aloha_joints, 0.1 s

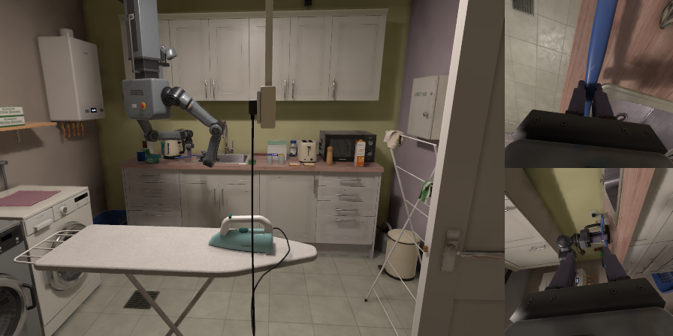R joints 41 40 -123 78 64 21 -25, 422 -110 1038, 56 83 4, 3 3 -100, 50. L joints 20 -3 -8 72 -2 -92 -44, 542 165 981, 0 0 -100, 82 58 0, 18. Torso joints 672. Base. Camera -1396 -1759 1497, 82 52 -23, 54 -84 0
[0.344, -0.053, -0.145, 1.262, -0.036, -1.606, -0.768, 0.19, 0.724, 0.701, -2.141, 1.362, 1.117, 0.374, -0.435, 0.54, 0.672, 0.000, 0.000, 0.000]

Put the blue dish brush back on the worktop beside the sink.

[0.354, -0.046, -0.131, 1.186, -0.075, -1.538, -0.814, 0.13, 0.724, 0.700, -2.141, 1.362, 1.116, 0.374, -0.435, 0.54, 0.672, 0.000, 0.000, 0.000]
